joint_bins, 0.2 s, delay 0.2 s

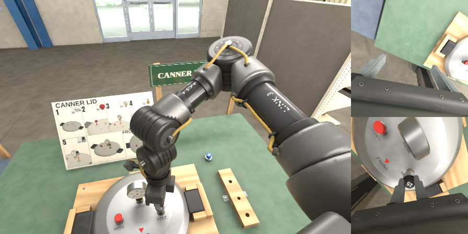R joints 102 14 -111 127 -66 0 142, 381 -100 134, -3 4 -100, 85 -52 -5, 22. L joints -34 137 32 123 -58 24 157, 434 367 282, 0 0 -100, 0 -100 0, 110. Torso joints 772. Base. Head -25 38. Camera 128 -36 660, 71 -33 -62, -42 -91 0

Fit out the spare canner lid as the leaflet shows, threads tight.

128 128 128 128 128 128 128 94 128 128 128 128 128 128 128 255 128 128 128 128 128 128
